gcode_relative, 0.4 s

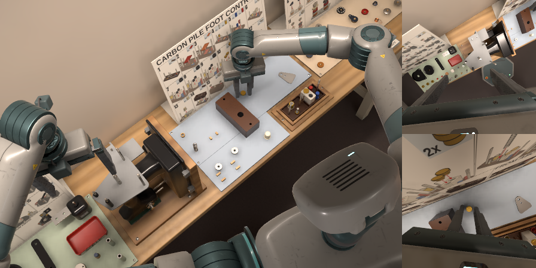R 650 -48 19, 0 0 -100, -18 -98 0, 30. L 361 451 400, 0 0 -100, 0 -100 0, 128. Base. Camera -54 238 1260, 44 -7 -90, -33 -94 -9

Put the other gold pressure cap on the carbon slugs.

T1 G91 G1 X0.0 Y0.1 Z-0.1 A0.4 B-0.1 C0.0 S0.0
